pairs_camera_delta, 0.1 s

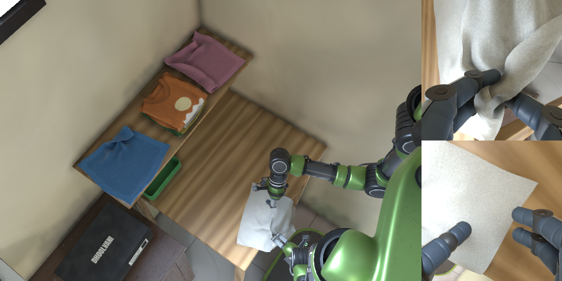R 221 211 1691, -14 32 94, -16 -94 30, 40, tips 0 -29 145, 12 28 146, -12 28 146. L 258 383 1674, -41 -27 87, 57 66 48, 0, tips 0 8 144, 12 0 146, -12 -3 146. Base. Camera 2493, -4 -44 -90

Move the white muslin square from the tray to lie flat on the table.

R: position x=-28 y=+12 z=+2 rotation rx=-3.9 ry=+7.6 rz=+7.8 grip=-1 thumb thumb_x=+0 thumb_y=+0 thumb_z=+0 index index_x=+0 index_y=+0 index_z=+0 middle middle_x=+0 middle_y=+0 middle_z=+0 | L: position x=+0 y=+0 z=+0 thumb thumb_x=+0 thumb_y=-29 thumb_z=-19 index index_x=+0 index_y=+24 index_z=-15 middle middle_x=+0 middle_y=+23 middle_z=-14 | base forward=+0 left=+0 turn_left=+0.0
